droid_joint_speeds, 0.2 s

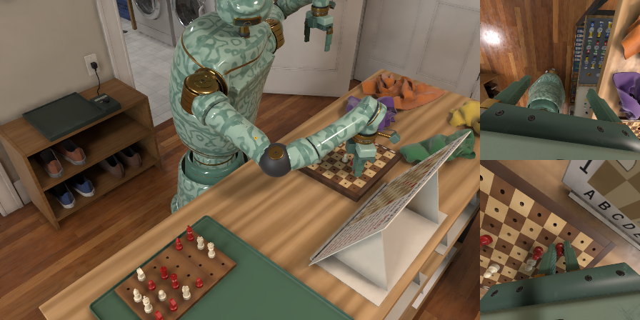R joints 91 21 -64 84 122 -135 77, 601 -113 814, 0 0 -100, 50 -86 0, 16. L joints 125 113 -69 140 -136 161 -157, 263 428 946, 0 0 -100, 89 -46 1, 110. Torso joints 153. Base. Camera 742 -1084 1630, -38 67 -64, 88 47 -3

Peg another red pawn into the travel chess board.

[-0.01, -0.01, 0.01, 0.00, -0.03, 0.01, -0.02, 1.00, 0.00, 0.00, -0.01, 0.00, 0.00, 0.00, 0.00, 0.00, 0.000, 0.000, 0.000, 0.00]
